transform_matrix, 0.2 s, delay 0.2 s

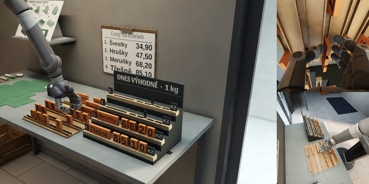R 547 3 913, 21 -13 -97, 95 26 17, 20, tips 0 -7 173, 30 39 178, 0 37 178, -30 37 178. Camera -56 -1275 1517, 61 71 -34, 76 -65 0
matrix: -0.235 0.949 0.211 0.547 0.956 0.265 -0.127 0.003 -0.177 0.172 -0.969 0.913; gripper: 0.020; thumb: 0.000 -0.007 0.173; index: 0.030 0.039 0.178; middle: 0.000 0.037 0.178; ring: -0.030 0.037 0.178

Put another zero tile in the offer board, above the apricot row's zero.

matrix: -0.235 0.949 0.211 0.547 0.956 0.265 -0.127 0.003 -0.176 0.172 -0.969 0.913; gripper: 0.011; thumb: 0.000 0.000 0.170; index: 0.030 0.038 0.178; middle: 0.000 0.035 0.179
